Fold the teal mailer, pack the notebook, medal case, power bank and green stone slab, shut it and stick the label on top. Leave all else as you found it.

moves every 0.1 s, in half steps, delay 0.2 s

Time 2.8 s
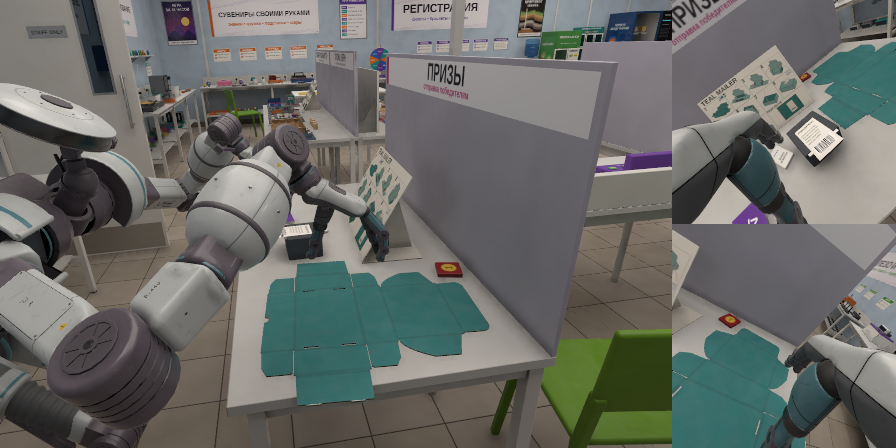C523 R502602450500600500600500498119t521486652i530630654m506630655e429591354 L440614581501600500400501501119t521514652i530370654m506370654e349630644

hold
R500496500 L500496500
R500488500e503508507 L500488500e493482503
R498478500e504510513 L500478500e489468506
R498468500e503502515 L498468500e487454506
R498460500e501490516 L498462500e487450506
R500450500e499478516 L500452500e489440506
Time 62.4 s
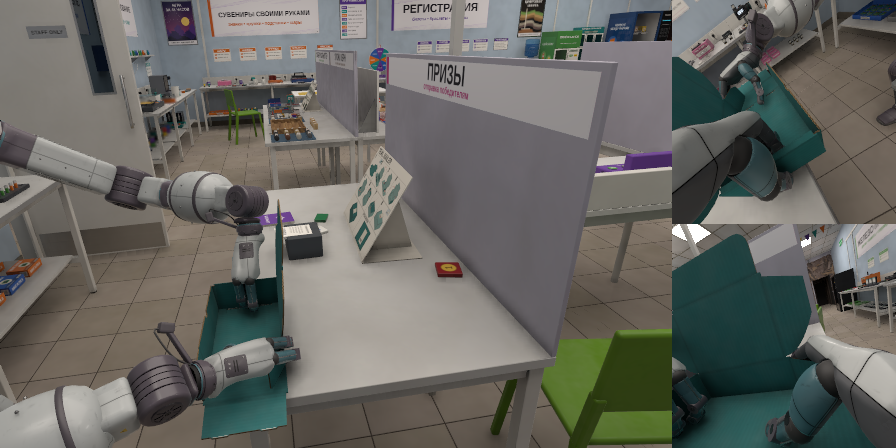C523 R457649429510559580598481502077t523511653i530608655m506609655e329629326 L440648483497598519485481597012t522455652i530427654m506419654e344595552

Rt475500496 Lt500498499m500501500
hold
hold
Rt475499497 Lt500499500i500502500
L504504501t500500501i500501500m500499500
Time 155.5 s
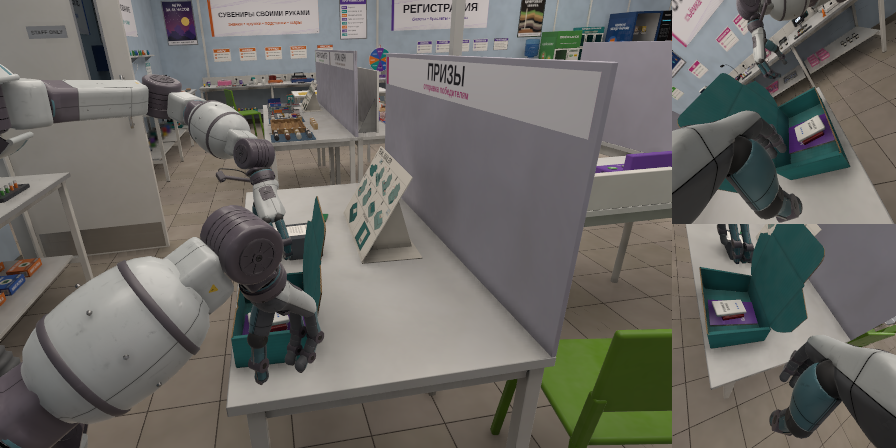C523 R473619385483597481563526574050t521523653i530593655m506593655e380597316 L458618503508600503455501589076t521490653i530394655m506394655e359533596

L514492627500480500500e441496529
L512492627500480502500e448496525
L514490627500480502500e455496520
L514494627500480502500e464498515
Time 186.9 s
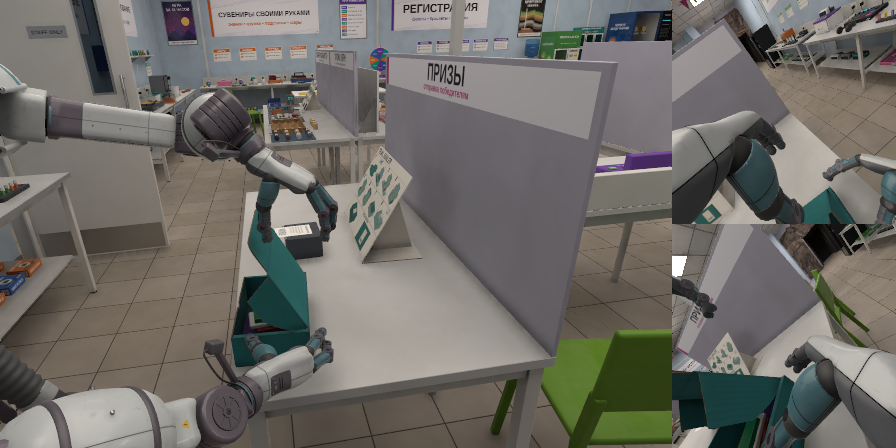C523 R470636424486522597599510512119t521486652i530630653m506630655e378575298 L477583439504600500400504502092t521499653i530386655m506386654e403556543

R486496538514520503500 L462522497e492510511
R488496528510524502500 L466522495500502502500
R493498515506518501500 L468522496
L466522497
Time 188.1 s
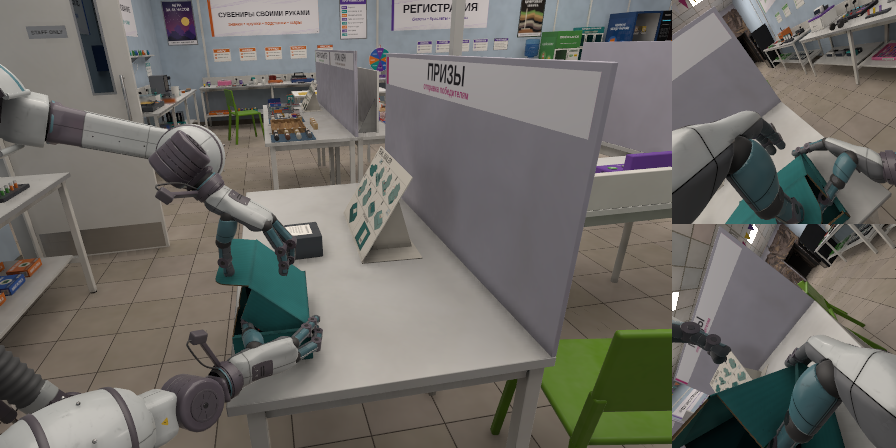C523 R466635436502507600599512497119t516485651i530631653m506631655e362600305 L457602438505600500400505502091t521497653i530386655m506386654e396567549

Rt510503501i500499500 L524556503500500482500
Rt509502501m501498500 L530548504500500482500
Rm501497500 L524532503501500486500t501500500
Lt501498501
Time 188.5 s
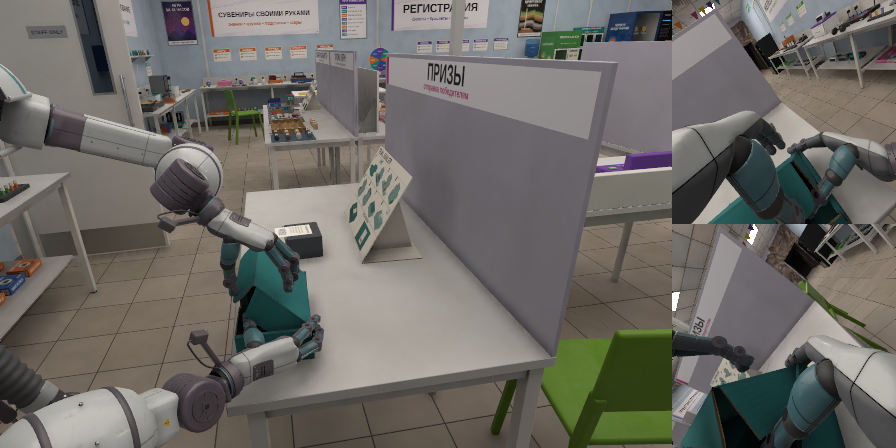C523 R467635436502507600599513497119t524488652i530629653m505632654e363599305 L461613438515599499401515502095t521501653i530386655m506386654e392575550

Rt501500500
Rt500501500m500497501 Lt501496501
Rt499501500m500496501 L502504502t501495500
Rt499500499 Le501496504
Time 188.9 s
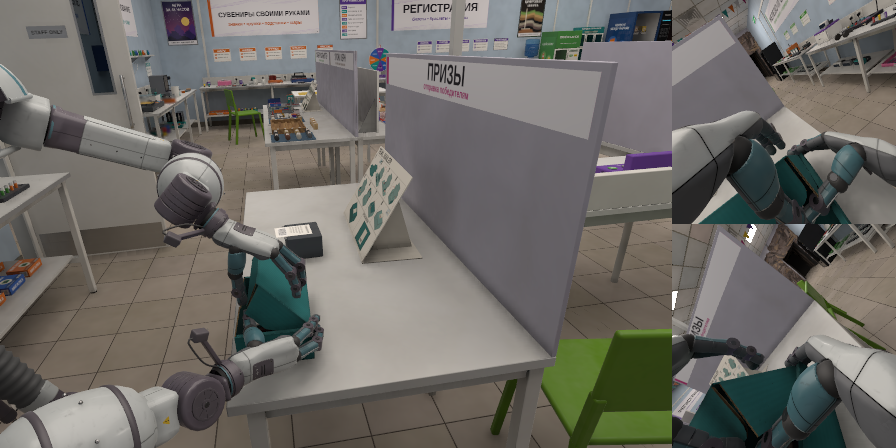C523 R467635436502507600599513497119t527487652i530629653m506632654e363598305 L463616438518598500402518502096t521502653i530386655m506386654e391576550

Rt498500499 Lt500495500
Rt497499500m500495501
Rt496499500
Rm500495500 Lt500496501
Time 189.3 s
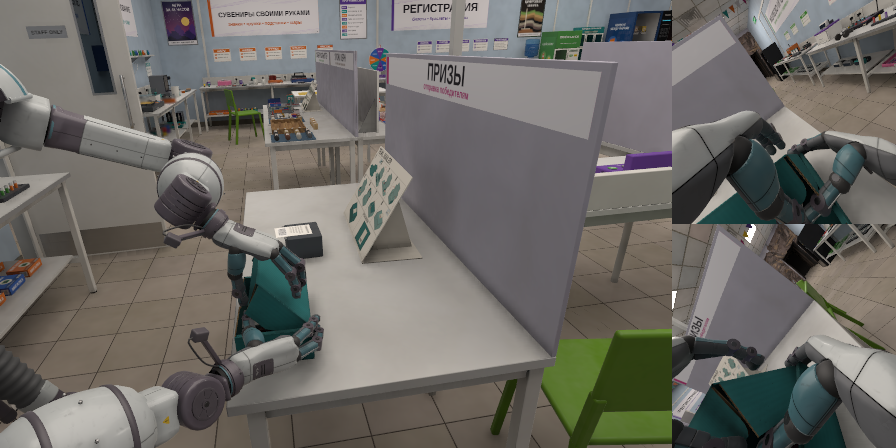C523 R467635436502508600599514497119t525488652i530629653m506632654e363598305 L463616438519598500402519502094t522500653i530386655m506386654e391575550

Lt500495501
Rt500499500
hold
Rm500495501
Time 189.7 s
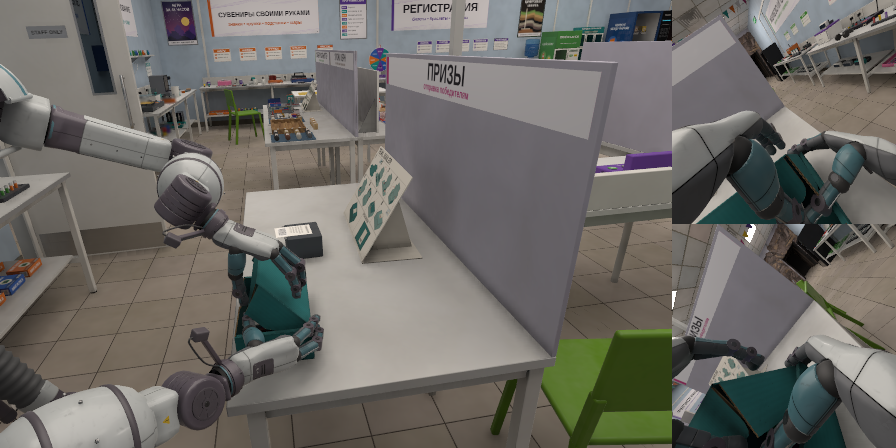C523 R467635436502508600599514497119t521487652i530629653m506631654e363598305 L463616438519598500402519502092t522499653i530386655m506386654e391575550

Lt499496500
Rm500494501
Lt499497500
hold
hold
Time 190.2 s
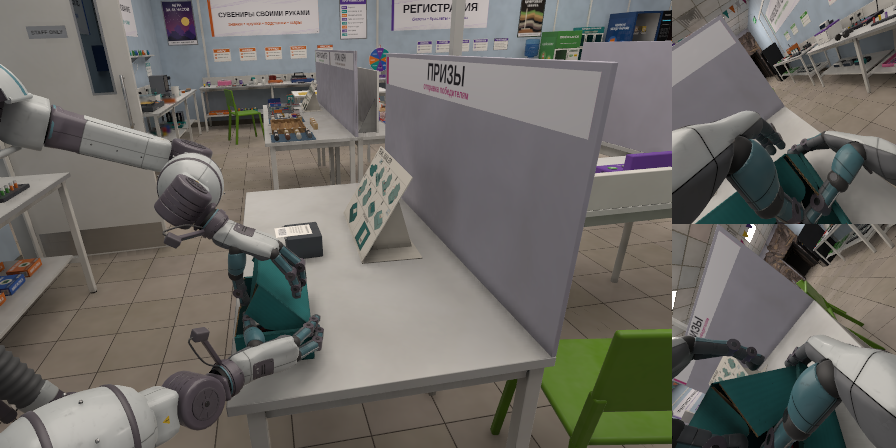C523 R467635436502508600599514497119t521486652i530629653m506630654e363598305 L463616438519598500402519502091t521498653i530386655m506386654e391575550

Rm499494501
Lt500498500
hold
hold
hold
Lt500498500
Rm500495501
hold
hold
hold
hold
Rm501495500
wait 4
Rm500496501 Lt500498501
hold
Lt500497501
hold
hold
hold
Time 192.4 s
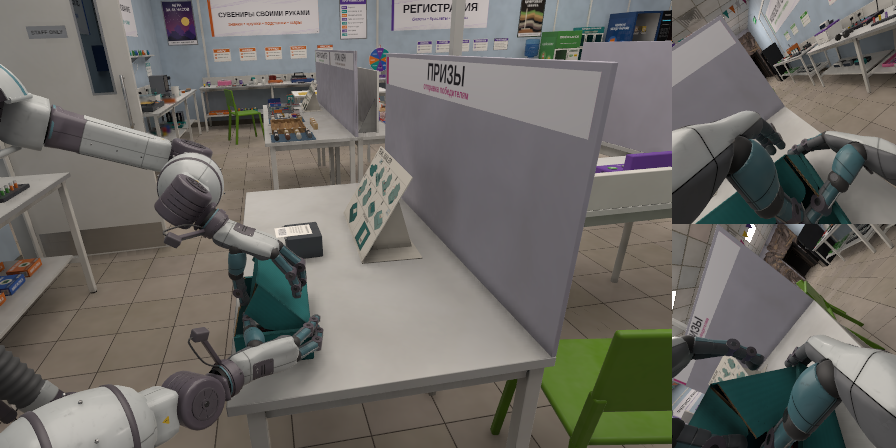C523 R467635436502508600599514497119t521486652i530629653m506630655e363598305 L463616438519598500402519502092t521498654i530386655m506386654e391575550

hold
Lt500498500
hold
hold
Lt500498500
Rm499497500
hold
Lt500498500
Rm500497501
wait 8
Rm500496500
hold
hold
hold
hold
hold
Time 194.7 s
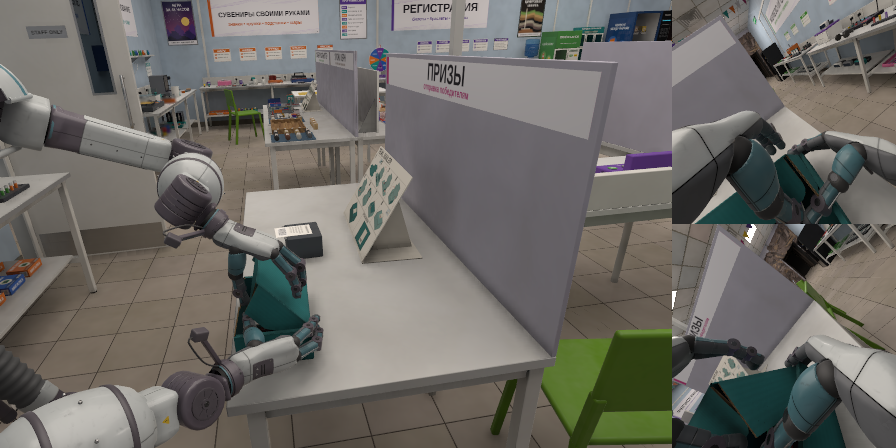C523 R467635436502508600599514497119t521486652i530629653m506630654e363598305 L463616438519598500402519502092t522498653i530386655m506386654e391575550

hold
Rm500496501
Lt501498500
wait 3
L500502500499500504500t500498500i500501500m500502500
R498500500500498500500 L500502500500498508500i500505500m500506500
R502500498498490500500 L500502500500498510500t500499500i500508500m500509500
R507502495496482497500 L500502500500498510500i500510500m500510500
R512502490494476497500e578416487 L500502502498498508500i500510500m500510500
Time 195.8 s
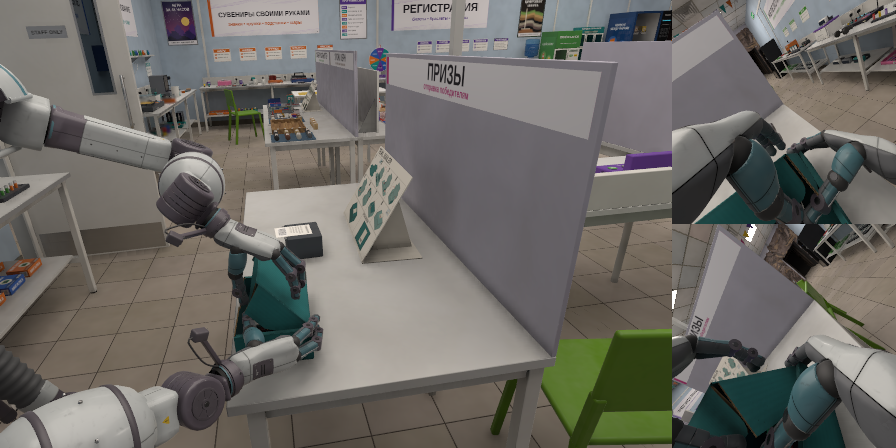C523 R466635436501508600599513498119t521486652i530630653m506631654e363598305 L463617438515599500401515502088t521498653i530389655m506390654e392575550

R511504486493472496500e576418495 L500504502498498508500i500505500m500505500
R513502484493468496500m500499500e571426502 L500504502500498508500i500505500m500505500
R513502484493466496500e569436512 L500502500500498508500t500496501i500501500m499500500
R515504485491462496500m500502500e573438522 L498504500500498508500t500491501i500503500m500501500
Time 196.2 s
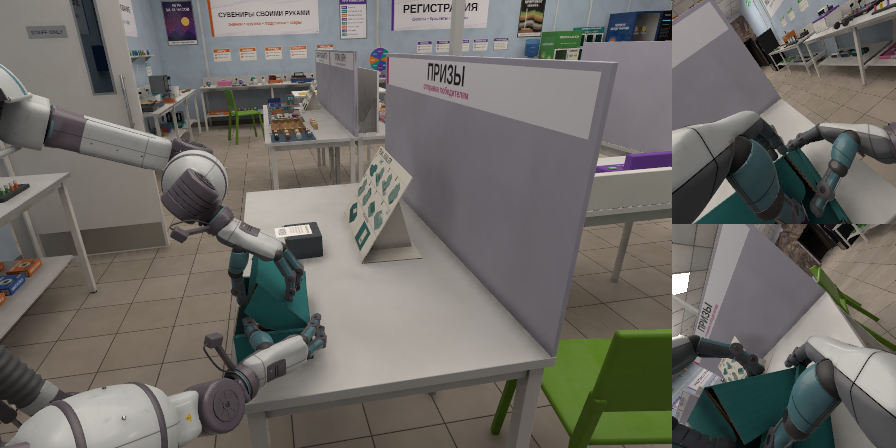C523 R468635434485511598598511514119t521486652i530630653m506627655e377584303 L462617439509600499400509500078t522499653i530400655m506400654e392575549

R518502483489460494500e572444528 L498508502501498506500
R515500487491468496500m500502499 L489520502501500496500i500504500m500501500
R508504491494480499500 L480534500501500484500m500502499
L470542498501500476500m500502500e473532513
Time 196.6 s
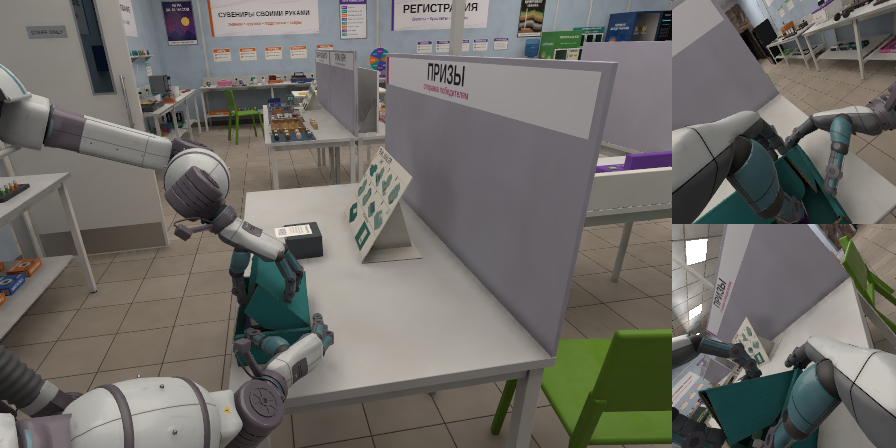C523 R469636430461517590592509538119t521486652i530630653m506629655e390573306 L462617439504600500400504499073t522495654i530401655m506401654e393574548

Rm500501500 L466540497500500478500e473530511
L462538497500500488500e478526508
L464530497e485520503
L474520497t500495500m500503499
